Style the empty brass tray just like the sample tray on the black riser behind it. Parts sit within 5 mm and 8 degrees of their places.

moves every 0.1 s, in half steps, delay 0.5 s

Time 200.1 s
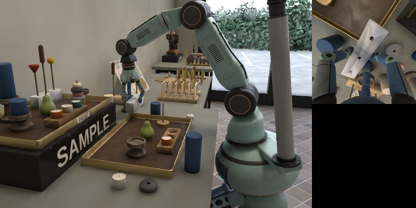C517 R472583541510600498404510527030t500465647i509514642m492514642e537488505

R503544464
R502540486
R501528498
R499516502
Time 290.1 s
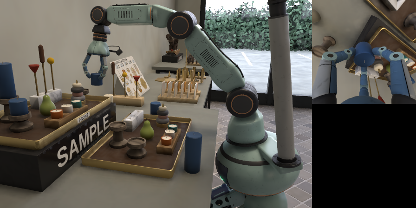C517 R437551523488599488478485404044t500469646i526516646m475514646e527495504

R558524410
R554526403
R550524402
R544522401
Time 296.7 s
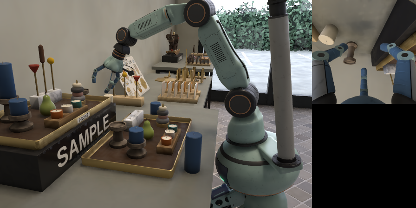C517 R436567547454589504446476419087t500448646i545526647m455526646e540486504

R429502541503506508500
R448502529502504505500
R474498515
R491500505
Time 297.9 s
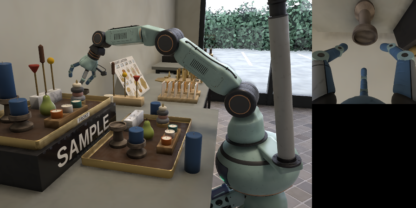C517 R402566568446583513440472425087t500448646i545526647m455526646e514514521

R500522500
hold
R500504500
hold
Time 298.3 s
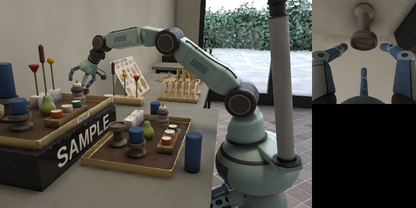C517 R402572568445583514440472425087t500448646i545526647m455526646e514513520

hold
Rt500506500i495497500m506497500
Rt500502500i497499500m503499500
Rt500509499i489494499m511494499
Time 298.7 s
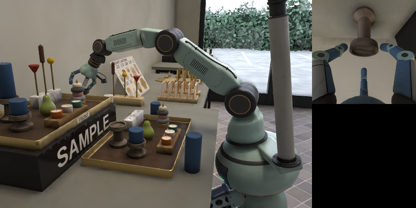C517 R402576568445583514440472425087t500448646i545526647m455526646e513514520

Rt500505500i496498500m504497500
Rt500505500i496497500m504497500
Rt500503500i495497500m504498500
Rt500511498i485491496m514492497
Rt500518496i476485492m522488493
Rt500520495i477484492m520489493
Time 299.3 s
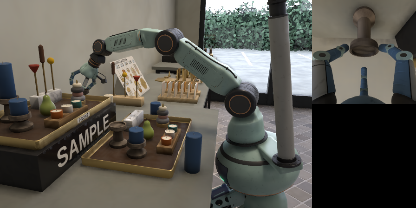C517 R402576568445583514440472425078t500452646i540523646m460523646e513514520

Rt500519496i483483494m510494497
Rt500513498i493483497m498501502
Rt500510499i499483499m491505505
Rt500507499i501486499m489506504
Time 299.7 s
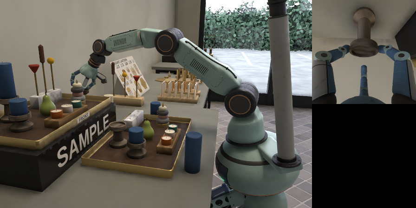C517 R402576568445583514440472425066t500456646i536522646m468519645e513514520

R501496498t500506499i501490499m489506503
R505478493t500505499i499493499m492505502
R515458485500498500500t500504500i497494500m494504502
R540458463500490500500i496495500
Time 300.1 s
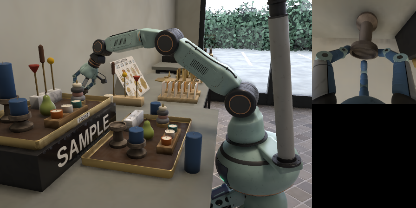C517 R402576568445583514440472425050t500458646i529526645m484509641e513514520

R565470441500480500500t500506499i493494499m499500500
R577484429500474500500i492493498m502499499
R581496426499472497500i493493498
R581506426499474497500m501500500
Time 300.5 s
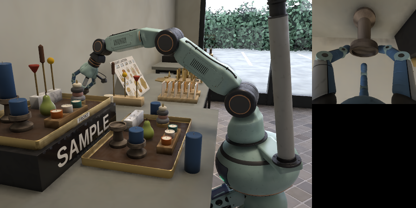C517 R402574567445583514440472425063t500457647i537522646m472516645e514513520

R575512430499478497500t500505499i495493499m499500500
R559524445499484497500i495494499
R538534464
R518534484t500506499i495493499
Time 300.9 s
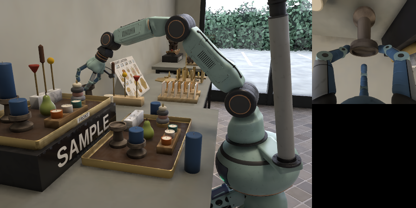C517 R414567556443582507450472418065t500457647i537522647m470517646e525498512

R507526494500498500500t500507499i494492499m502499500
Ri493492498
R500504500
hold
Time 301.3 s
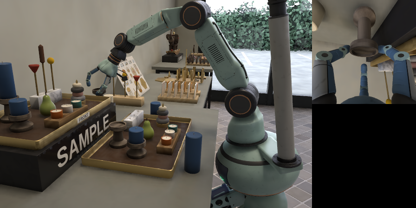C517 R430570541444583498463473411064t500457647i536522647m470517646e537488505

Rt500505499i495493499m499501500
Rt500504499i497495499
Rt500501500i499498500
Rt500499500i501501500
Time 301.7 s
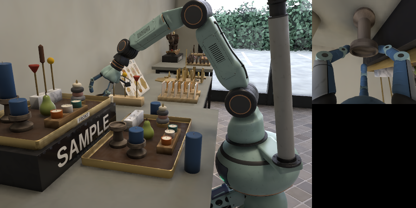C517 R432576539444583497464473411063t500457647i537522647m471516646e538487504

Rt500497500i502501500m498501500
Rt500495500i504502500m496502500
Rt500491500i509504500m487507501
Rt500495500i506502500m488507501
Rt500498500m490506501
Rt500501500i500499500
hold
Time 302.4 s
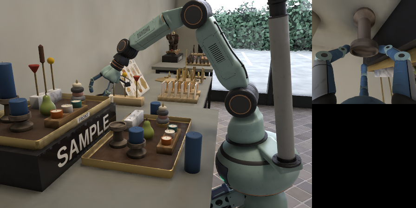C517 R432576539444583497464473411067t500455647i538524647m470517646e537488504

hold
R500476500
R502456501499500497500
R507462499499500487500
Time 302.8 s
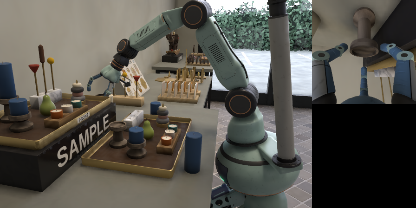C517 R432576539444583497464473411085t500448647i544526647m458524647e537488504

R509484500501502474500
R506496501502502466500
R504500502504502462500
R502500501502502461500
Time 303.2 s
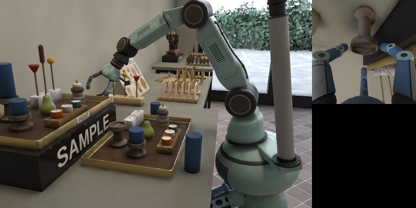C517 R432572539444583497464473411086t500449647i544525647m456525647e538487504

R502502501502502461500
R500504500501502463500
R500502500500502465500
R502502501501502472500
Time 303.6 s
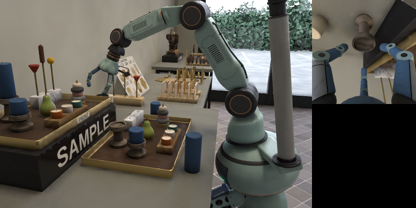C517 R435569539462592498459481411086t500449647i544525647m456525647e536488505

R502502501500502480500
hold
R500502500499500497500
hold
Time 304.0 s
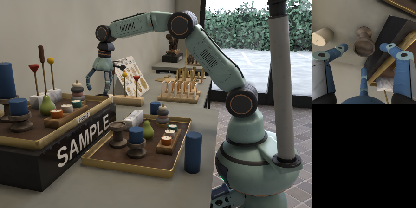C517 R436569540489599500453495412086t500449647i544525647m456525647e525497508

hold
hold
R500520500t500505500i496498500m504498500
R501540498502500501500
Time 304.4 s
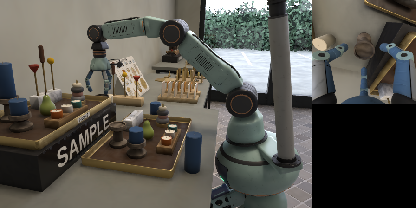C517 R436570540501600500452500412086t500449647i544525647m456525647e518505510

R500544500i496498500
R500534500t500505499i493496499m507496499
R502520501t500501500i499499500m501499500
hold
Ri502501500m498501500
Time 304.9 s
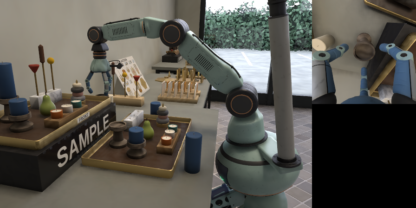C517 R436573540501600500452500412082t500451647i543525647m458524647e517505510

hold
Rt500505500i495497500m504498500
Ri496498500
Rt500505500i496498500m504498500
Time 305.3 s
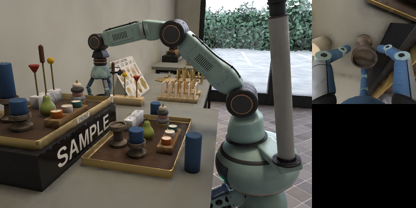C517 R436579540501600501452501412072t500455646i538522647m462522647e517505510

Rt500505500i495497500m504497500
Rt500505500m505497500
Rt500505500i495497500
Rt500501500i499499500m502499500
Rt500507498i491495497m509495497
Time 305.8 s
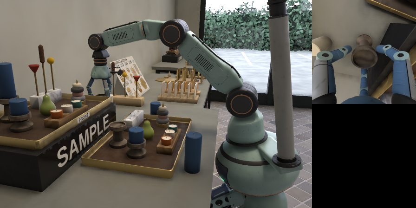C517 R436579540500600501452501412067t500459647i536521647m464521647e517505510

Rt500513496i483490494m518490494
Rt500517494i477487491m523487491
Ri478488492m522488492
Rt500516495
hold
Rm521487492
hold
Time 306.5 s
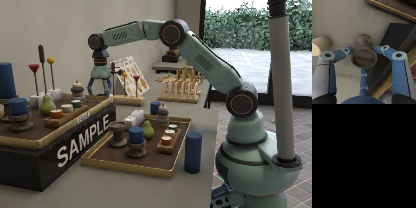C517 R436579540500600501452501412058t500464646i532518646m467519646e517505510

R500494500
R500474500
R501450498
R502422495
R504402491
R510392483
R517396471
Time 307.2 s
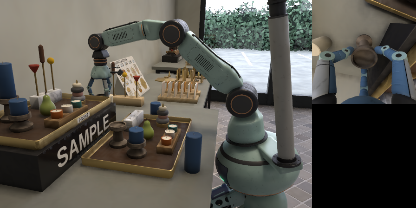C517 R436578540500600501452501412058t500464646i532519646m467519646e517505510

R525404454
R532420438
R541442422
R548464412
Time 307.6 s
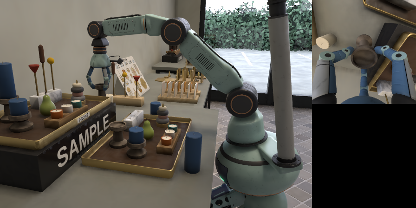C517 R437563539500600501452501412058t500464646i532519646m467519646e519503509

R549484404
R549496399
R544502397
R537502396
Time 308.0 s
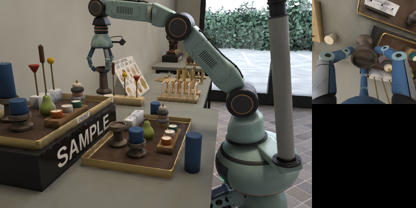C517 R442542529500600501452501412058t500464646i532519646m467519646e524498505

R527504394498498499500
R522504392
R512502389
R506502389
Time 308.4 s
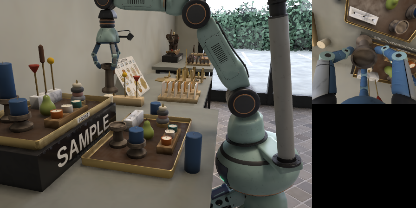C517 R452538509500600501452501412058t500464646i532519646m467519646e538487495

R498506390
R494512390m522488492
R492526396
R493542403
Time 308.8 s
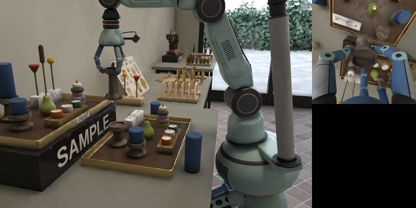C517 R459539486500600501453501412058t500464646i532519646m467519646e546482490

R493564416
R494582434
R495594456
R497596472
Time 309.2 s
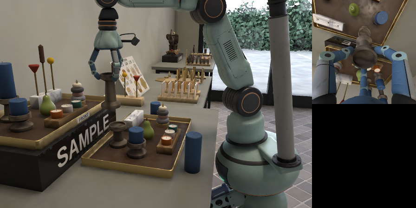C517 R459540462500600502453501412058t500464646i532519646m467519646e543484484

R499578488
R500554496
R500528500
hold
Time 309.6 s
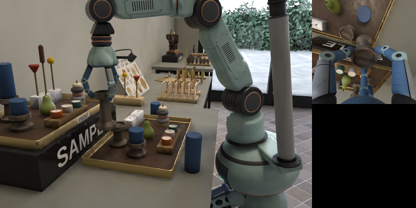C517 R458553443500600501453501412058t500464646i532519646m467519646e537488477

hold
hold
hold
hold
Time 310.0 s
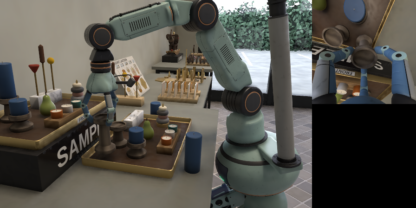C517 R458570439500600501453501412058t500464646i532519646m467519646e534490475

hold
R503512503
R505526504
R503526503
R502520501
R500510500
hold
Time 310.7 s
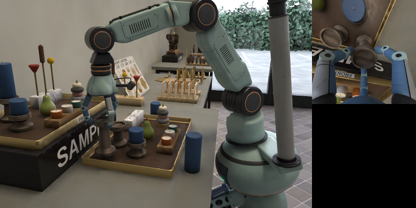C517 R458571439500600501453501412058t500464646i532519646m467519646e534490475

hold
R500500500t500508498i489494497m511494497
Rt500499500i499500500m501500500
Rt500498500i502501500m498501500
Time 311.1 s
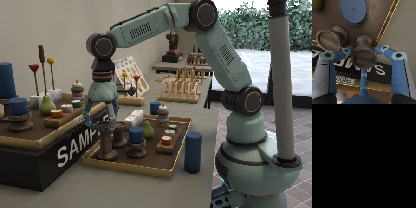C517 R458576440500600501453501412058t500464646i532519646m467519646e534491475

Rt500496500i503502500m497502500
Rt500494500i505503500m495503500
Rt500494500
Rm498501500
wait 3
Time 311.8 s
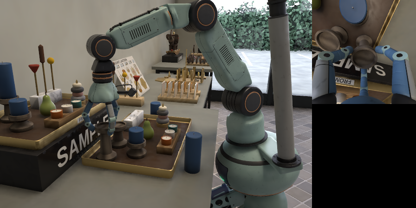C517 R458577440500600501453501412063t500462646i534520647m465520647e534491475

R500476500
R500450504
R502430525499498502500
R505426553500496500500
R508440580500494500500
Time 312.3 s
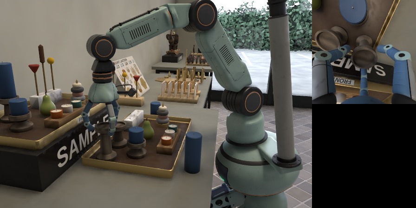C517 R458577440500600501453501412072t500456646i538522647m461522646e534491475

R510466601500492500500
R511484608500490500500
R510494610501490498500
R510498610503490499500
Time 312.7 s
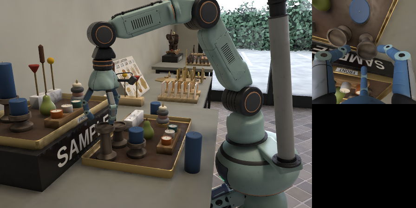C517 R459566444500600500454500411072t500456646i538522647m461522646e536489477

R510498610502490501500
R510498610502490501500
R511498612502488501500
R511500612503488499500
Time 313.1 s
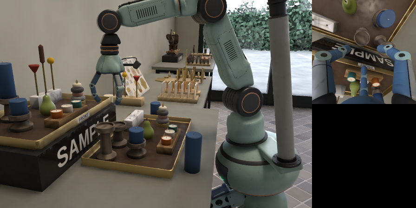C517 R461559465500600500460500408072t500456646i538522646m461522646e544484485

R510498611503488499500
R509498609503488499500
R510500611502488501500
R511500612500488500500
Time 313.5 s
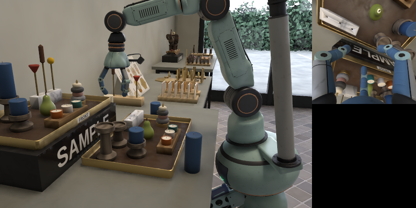C517 R463558489500600500467500406072t500456646i538522646m461522646e549481490

R511498612503488499500
R510498611503488499500
R510500610502488501500
R511500612502488501500
